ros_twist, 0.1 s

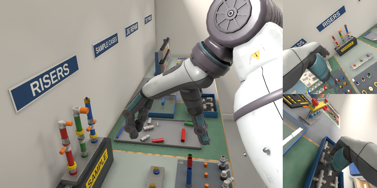R 613 -526 64, -22 -1 -97, -1 -100 2, 8, tips 22 38 153, 24 78 155, 9 54 91. L 585 419 447, 1 0 -100, -100 0 -1, 119, tips 21 14 152, 30 -130 154, 6 -130 154. Base. Camera 494 798 714, 33 -85 -41, -94 -33 -6

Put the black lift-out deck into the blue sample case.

right_twist: {linear: {x: -0.081, y: 0.002, z: 0.100}, angular: {x: 0.01, y: -0.62, z: 0.00}}
right_gripper: {position: 0.008}
right_thumb: {thumb_x: 0.000, thumb_y: 0.000, thumb_z: 0.000}
right_index: {index_x: 0.000, index_y: 0.000, index_z: 0.000}
right_middle: {middle_x: -0.010, middle_y: -0.008, middle_z: 0.011}
left_twist: {linear: {x: 0.000, y: 0.000, z: 0.000}, angular: {x: 0.00, y: 0.00, z: 0.00}}
left_gripper: {position: 0.119}
left_thumb: {thumb_x: 0.000, thumb_y: 0.000, thumb_z: 0.000}
left_index: {index_x: 0.000, index_y: 0.000, index_z: 0.000}
left_middle: {middle_x: 0.000, middle_y: 0.000, middle_z: 0.000}
cmd_vel: {linear: {x: 0.000, y: 0.000}, angular: {z: 0.00}}
